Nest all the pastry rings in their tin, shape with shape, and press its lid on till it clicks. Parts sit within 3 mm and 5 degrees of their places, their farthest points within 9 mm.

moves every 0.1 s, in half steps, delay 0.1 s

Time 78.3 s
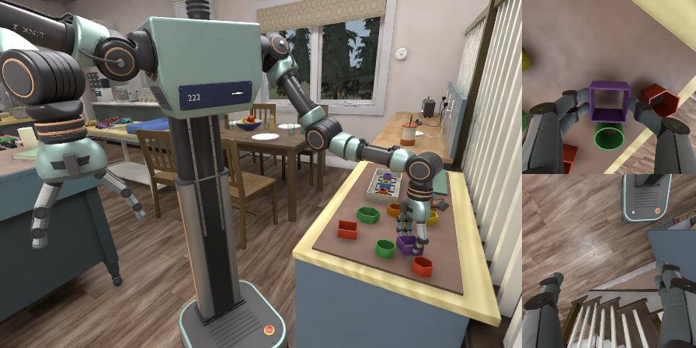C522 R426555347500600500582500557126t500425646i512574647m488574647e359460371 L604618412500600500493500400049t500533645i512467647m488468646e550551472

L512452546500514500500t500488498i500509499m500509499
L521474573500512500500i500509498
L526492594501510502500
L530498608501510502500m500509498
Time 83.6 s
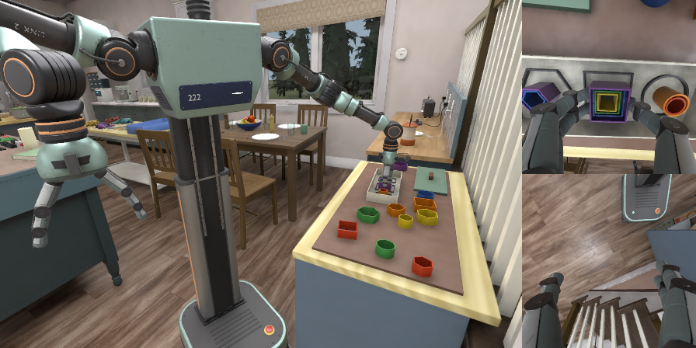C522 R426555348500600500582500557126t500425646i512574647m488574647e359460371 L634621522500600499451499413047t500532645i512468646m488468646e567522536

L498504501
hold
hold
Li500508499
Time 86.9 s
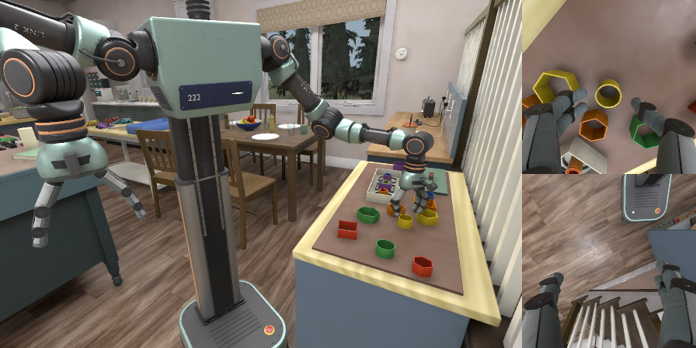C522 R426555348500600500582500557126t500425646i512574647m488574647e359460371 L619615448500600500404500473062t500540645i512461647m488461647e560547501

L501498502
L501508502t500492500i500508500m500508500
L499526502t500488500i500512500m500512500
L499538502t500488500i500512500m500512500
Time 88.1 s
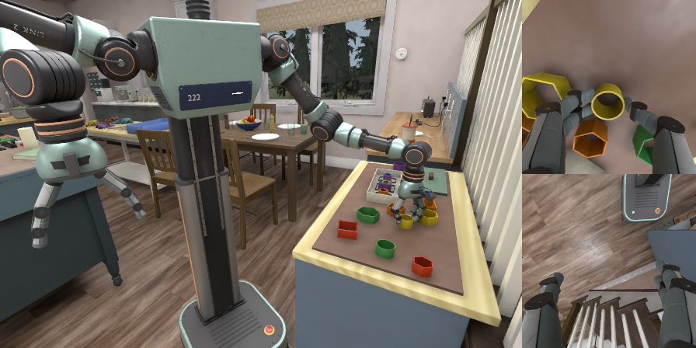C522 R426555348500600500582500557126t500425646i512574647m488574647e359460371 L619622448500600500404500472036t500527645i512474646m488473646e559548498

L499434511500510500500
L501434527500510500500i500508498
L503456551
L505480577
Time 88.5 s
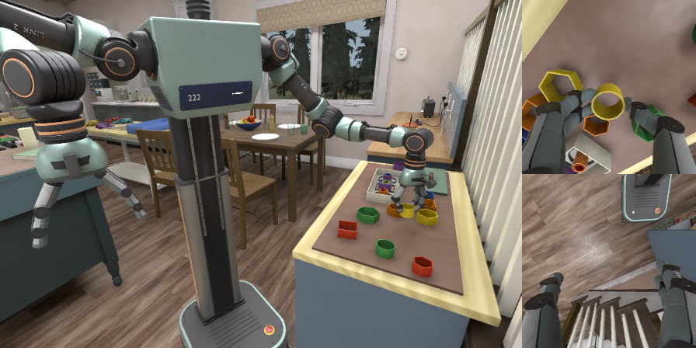C522 R426555348500600500582500557126t500425646i512574647m488574647e359460371 L619611450500600500403501477036t500527645i512474646m488474646e561546504

L507494597
L508498612
L507500616
L507498616
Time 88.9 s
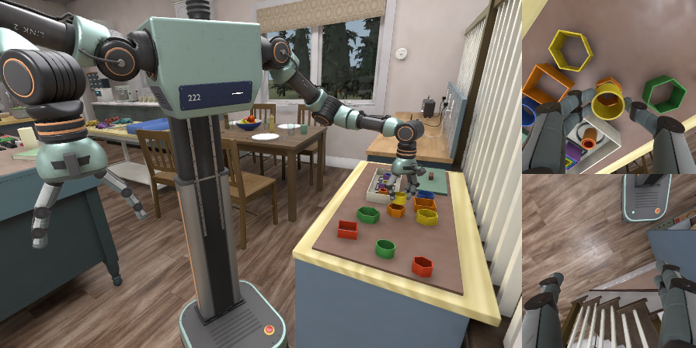C522 R426555348500600500582500557126t500425646i512574647m488574647e359460371 L621609468500600500402500478036t500527645i512474646m488474646e564536523

L507498614
L507500606
L505506590
L503510569
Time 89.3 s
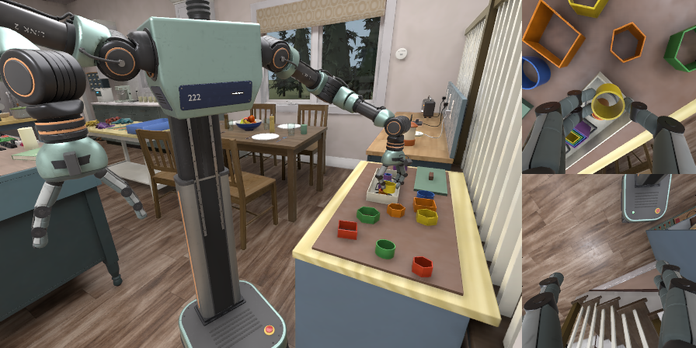C522 R426555348500600500582500557126t500425646i512574647m488574647e359460371 L622610491500600500403500478036t500527645i512474646m488474646e568517539

L501512543
L499510521
L498506509
L499502502
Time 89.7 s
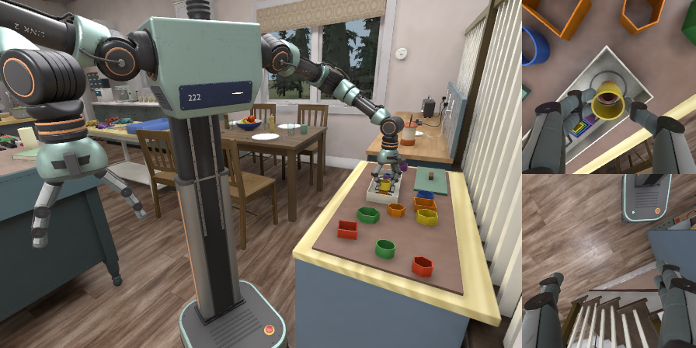C522 R426555348500600500583500557126t500425646i512574647m488574647e359460371 L623612501500600500403500478036t500527645i512474646m488474646e569510541

hold
hold
hold
hold
L499500502
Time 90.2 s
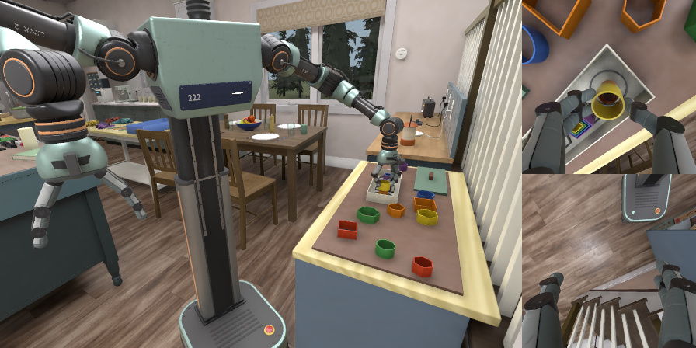C522 R426555348500600500582500557126t500425646i512574647m488574647e359460371 L623613502500600500403500478036t500527645i512474646m488474646e569511541

L499504502499500498500
L499508502
L497510503
L498510501
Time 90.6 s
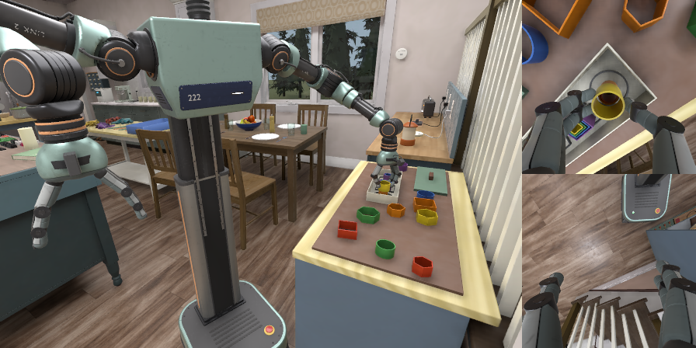C522 R426555348500600500582500557126t500425646i512574647m488574647e359460371 L623614502501600500403501478036t500527645i512474646m488474646e568512541

L498510501
L498510501
L499510502
L498510501
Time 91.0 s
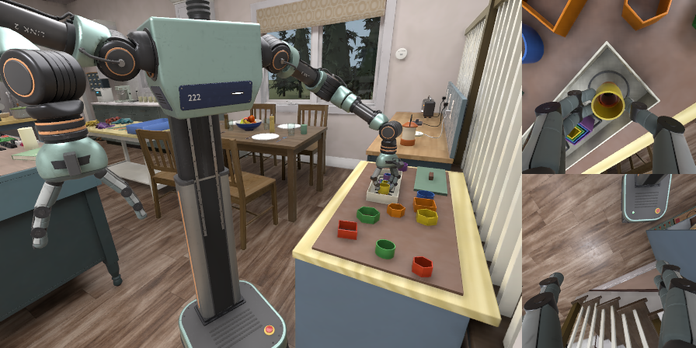C522 R426555348500600500582500557126t500425646i512574647m488574647e359460371 L623617502501600500403501478036t500527645i512474646m488474646e566516541

L499510502
L498510501
L498510501
L498510501
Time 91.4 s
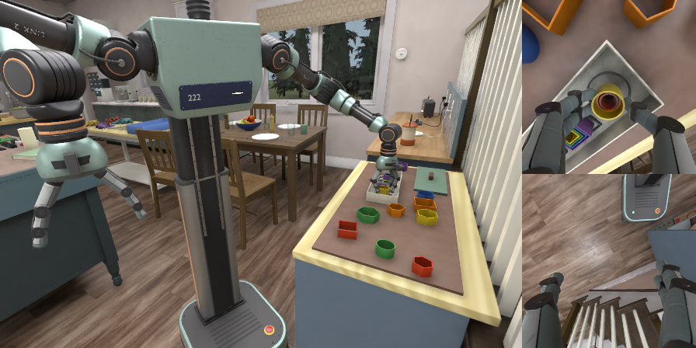C522 R426555348500600500582500557126t500425646i512574647m488574647e359460371 L623619502501600500403501478036t500527645i512474646m488474646e565520540

L498510501
L498510501
L499508502
hold
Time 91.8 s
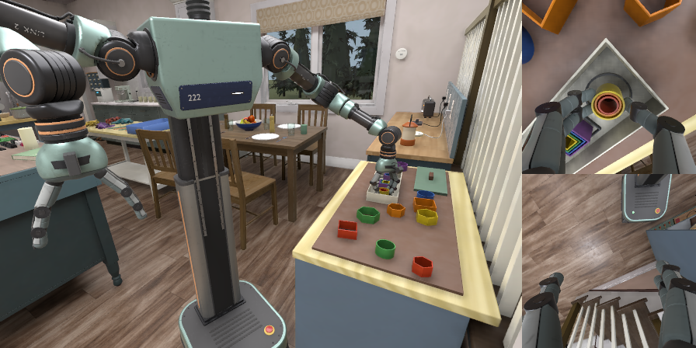C522 R426555348500600500582500557126t500425646i512574647m488574647e359460371 L623622502501600500403501478036t500527645i512474646m488474646e564523539

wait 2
Lt500494498i500505499m500505499
Lt500499500i500501500m500501500
Lt500501500i500499500m500499500
Lt500502500i500497500m500497500
Lt500503500i500496500m500496500
L498492501t500506500i500493500m500494500
L498462499500494500500t500513500i500487500m500488500
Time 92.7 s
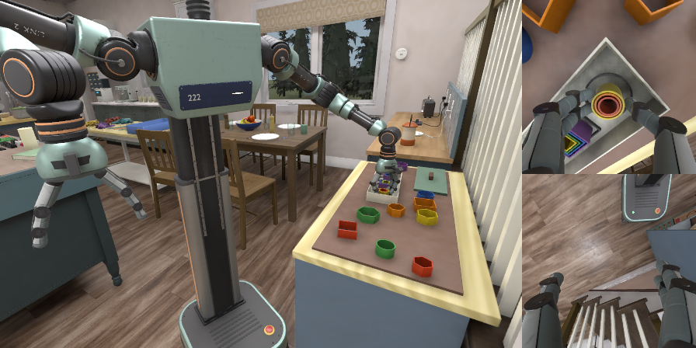C522 R426555348500600500582500557126t500425646i512574647m488574647e359460371 L623622502501600500403501478045t500531645i512470647m488470646e564523539

L495436489501490502500m500489500
L485444467501492502500
L473468443
L463488421
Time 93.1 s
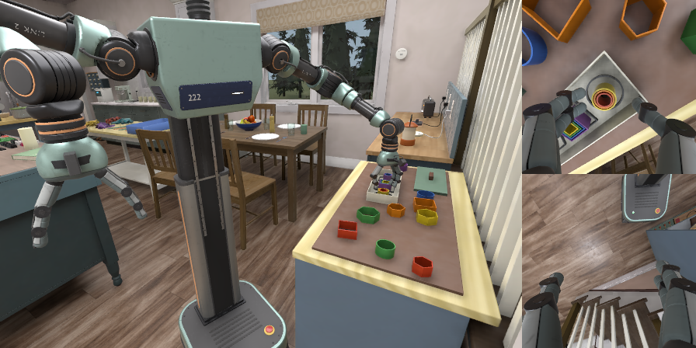C522 R426555348500600500582500557126t500425646i512574647m488574647e359460371 L621613497500600500404500473065t500542645i512459647m488460646e568514541

L459496405
L455498398
L454498394
L455498396
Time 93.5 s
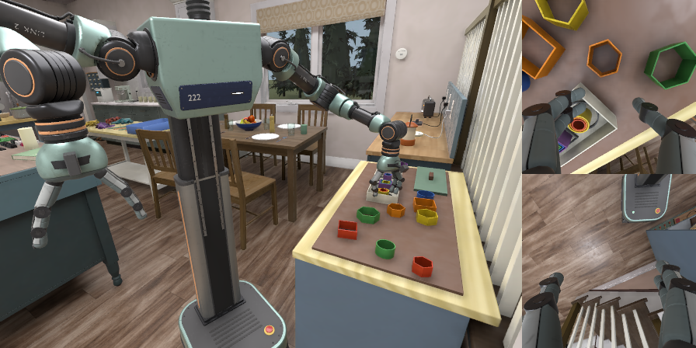C522 R426555348500600500582500557126t500425646i512574647m488574647e359460371 L613612478500600500404500473067t500542645i512459647m488459646e564526536

L455498396
L457498398
L457498398
L455498396
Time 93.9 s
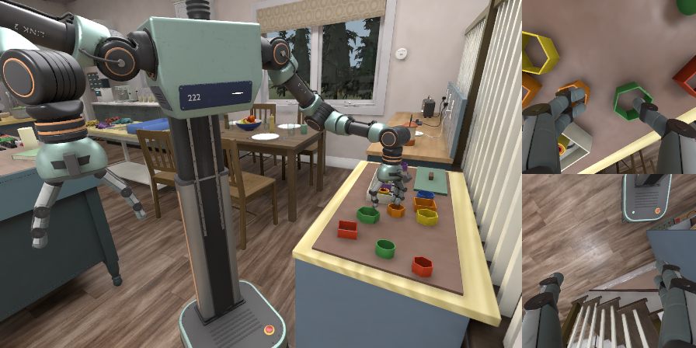C522 R426555348500600500582500557126t500425646i512574647m488574647e359460371 L603612453500600500404500473067t500542645i512459647m488459646e555547516

L456498400
L456498400
L456498400
L455500398
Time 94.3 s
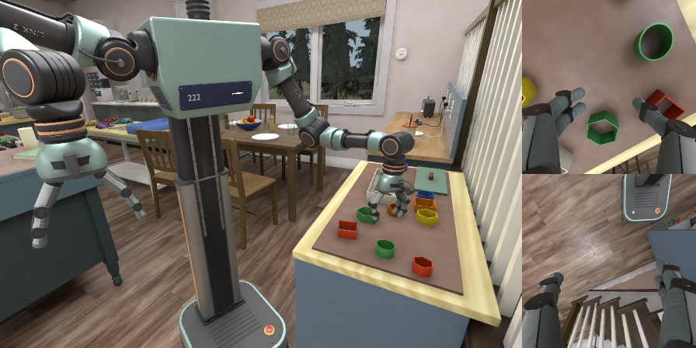C522 R426555348500600500582500557126t500425646i512574647m488574647e359460371 L595611434500600500404500473067t500542645i512459647m488459646e548555500

L457500399
L464510418
L474518439
L485518467
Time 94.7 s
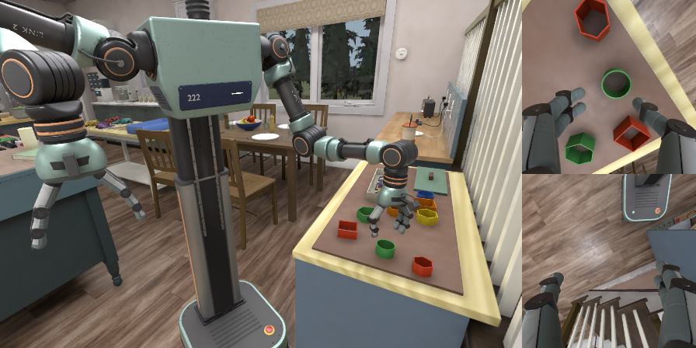C522 R425556347500600500582500557126t500425646i512574647m488574647e359460371 L587614414500600501404500473067t500542645i512459647m488459646e539558477

L495510489
L501502502
hold
hold
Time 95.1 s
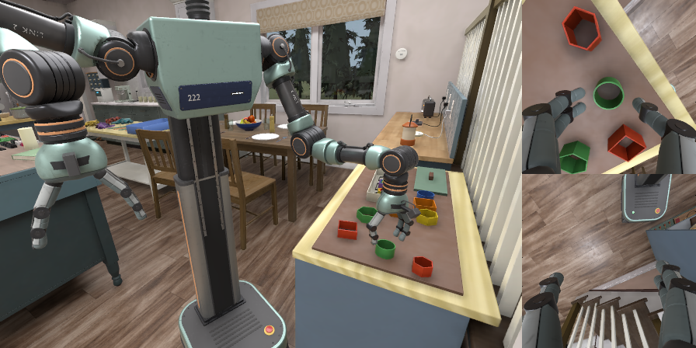C522 R426555348500600500582500557126t500425646i512574647m488574647e359460371 L586615412500600500404500473067t500542645i512459647m488459646e538558475

hold
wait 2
L501500504
hold
L501500504
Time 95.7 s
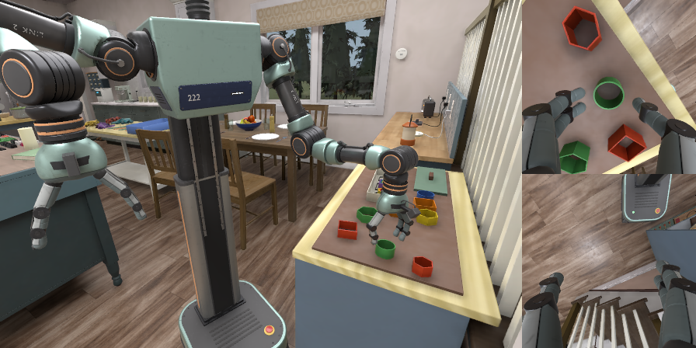C522 R426555347500600500582500557126t500425646i512574647m488574647e359460371 L586615412500600500404500473067t500542645i512459647m488459646e538558476

hold
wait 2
L499516502t500491500i500508500m500508500
L499536504t500488500i500512500m500512500
L499540502t500496500i500503500m500503500
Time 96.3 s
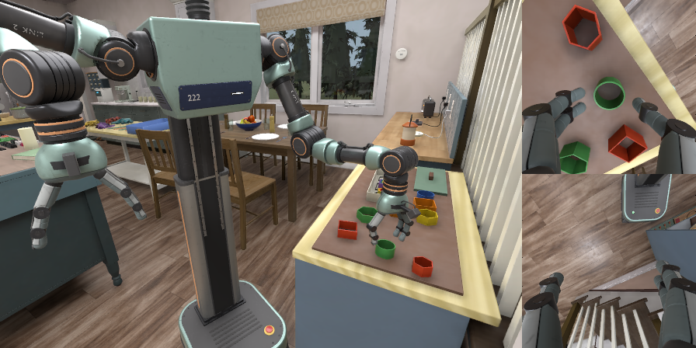C522 R426555347500600500582500557126t500425646i512574647m488574647e359460371 L586616412500600500404500473064t500541645i512460647m488460646e538558476

L501530502t500496500i500503500m500503500
L501516502t500497500i500503500m500503500
Lt500497500i500503500m500503500
Lt500493499i500506499m500506499
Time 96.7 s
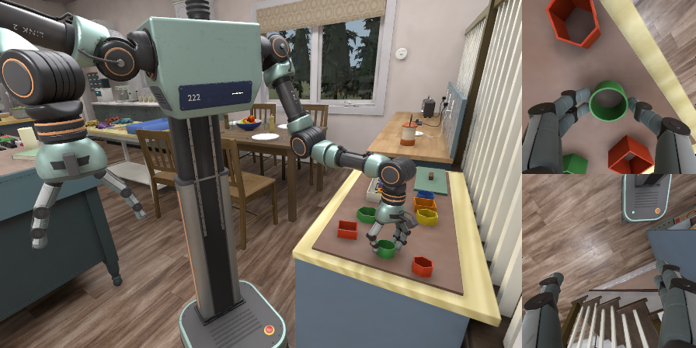C522 R426555347500600500582500557126t500425646i512574647m488574647e359460371 L586623412500600500404500473050t500533645i512466647m488467646e538558475

L501494502t500499500i500501500m500501500
L500482500t500495499i500504499m500504499
L501466502t500491498i500507499m500507499
L502444506498494501500t500489497i500508498m500508498
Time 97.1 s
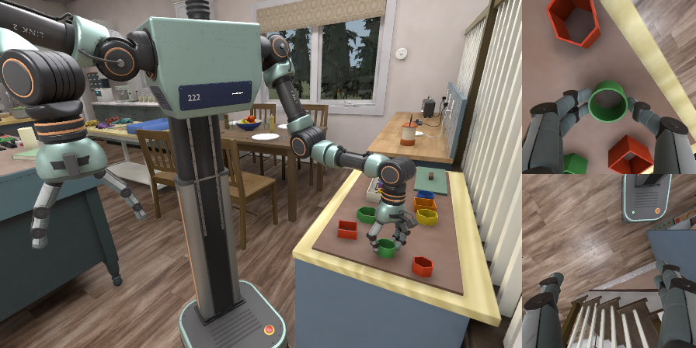C522 R426555348500600500582500557126t500425646i512574647m488574647e359460371 L586622412500600500404500473046t500532645i512468647m488468646e538558475

L504430515498490501500m500508499
L513442536500492500500t500489498i500509499m500509499
L523472558
L534490582
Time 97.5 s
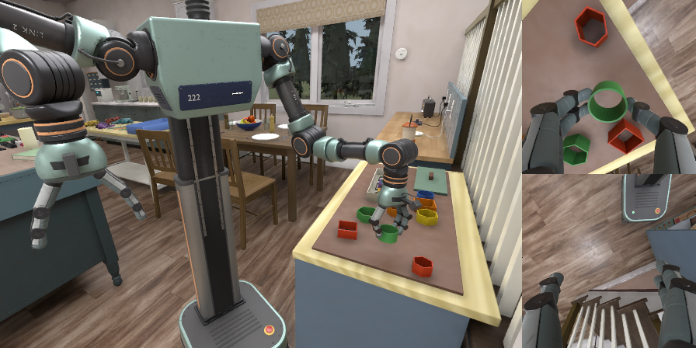C522 R425556347500600500582500557126t500425646i512574647m488574647e359460371 L587610415500600500405500468044t500530645i512469646m488469646e540558479

L539496595
L543498602
L543500602
L541500601
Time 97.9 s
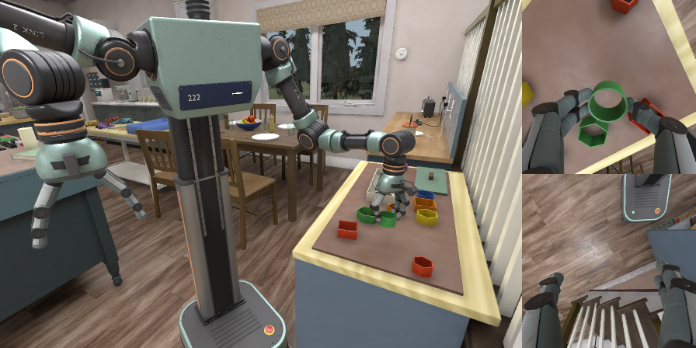C522 R426555348500600500582500557126t500425646i512574647m488574647e359460371 L595609434500600500405500468044t500531645i512469647m488469647e548556498

L541498601
L541498603
L541498601
L541498603
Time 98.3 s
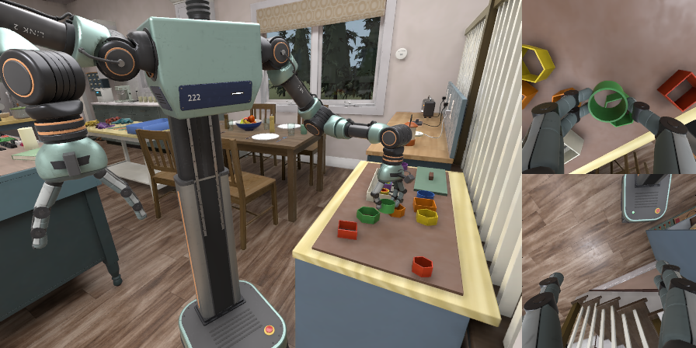C522 R426555348500600500582500557126t500425646i512574647m488574647e359460371 L603609454500600500405500468044t500531645i512469647m488469647e556545518

L541498601
L541500601
L543500602
L540498599
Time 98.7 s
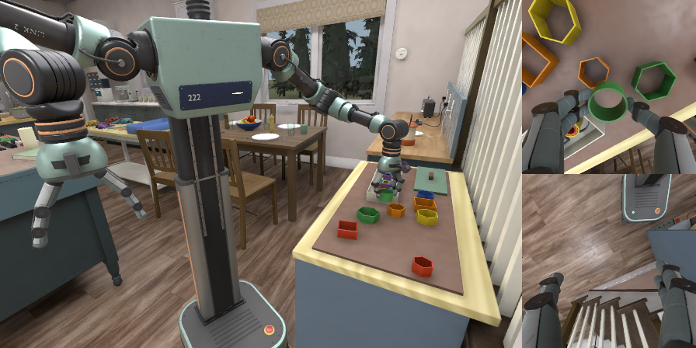C522 R426555348500600500582500557126t500425646i512574647m488574647e359460371 L612609475500600500405500468044t500531645i512469647m488469647e564528534

L541498601
L536504592
L530510575
L517512549
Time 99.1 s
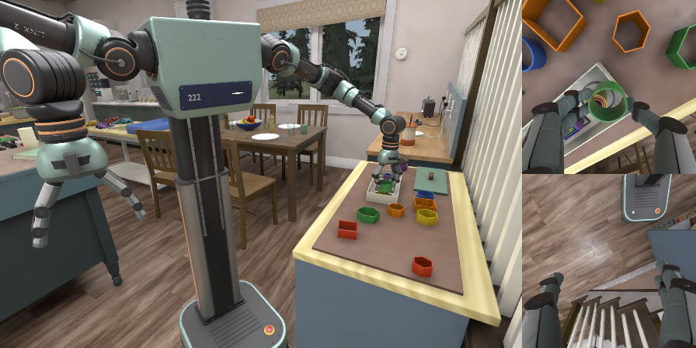C522 R426555348500600500582500557126t500425646i512574647m488574647e359460371 L621610497500600500405500468044t500531645i512469647m488469647e570509541

L507510525
L501508510
L499504502
hold
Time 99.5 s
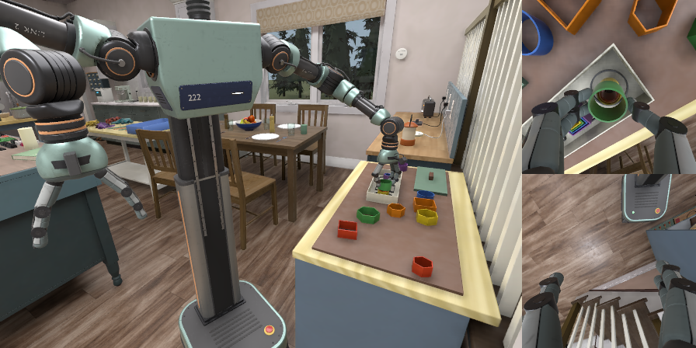C522 R426555348500600500583500557126t500425646i512574647m488574647e359460371 L623613502500600500405500468044t500531645i512469647m488469647e569511541

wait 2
L499498502
hold
L496500501
L496504501501500498500
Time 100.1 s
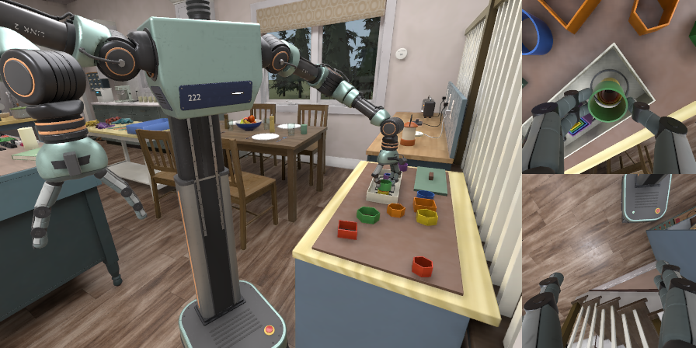C522 R426555348500600500582500557126t500425646i512574647m488574647e359460371 L623613502500600500405500468044t500531645i512469647m488469647e569511541

L496506501
L496508501
L498510501
L498510501
